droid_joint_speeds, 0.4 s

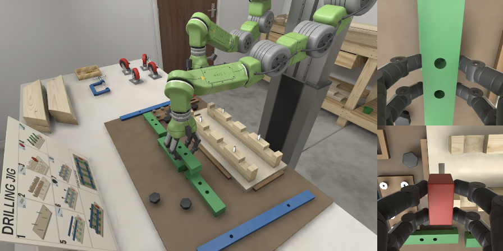R joints -13 -24 80 63 105 165 27, 446 -119 1036, 0 1 -100, 0 100 1, 21, tips 19 -17 146, 18 20 146, -18 19 146, -18 -18 146. L joints -7 43 22 26 36 -111 43, 664 120 951, 0 0 -100, -100 -1 0, 31, tips 18 23 145, 18 -24 146, -18 -24 146, -18 23 146. Torso joints 807. Base. Camera 919 597 1481, -40 -68 -61, -86 52 -1

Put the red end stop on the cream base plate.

[0.03, -0.07, 0.03, 0.05, 0.01, -0.01, -0.02, 0.95, 0.000, 0.000, 0.000, 0.000, 0.000, 0.000, 0.000, 0.000, 0.000, 0.000, 0.000, 0.000, -0.03, -0.07, 0.08, 0.03, 0.01, -0.05, 0.05, 0.87, 0.000, 0.000, 0.000, 0.000, 0.000, 0.000, 0.000, 0.000, 0.000, 0.000, 0.000, 0.000, 0.000, -0.003, -0.004, 0.001]
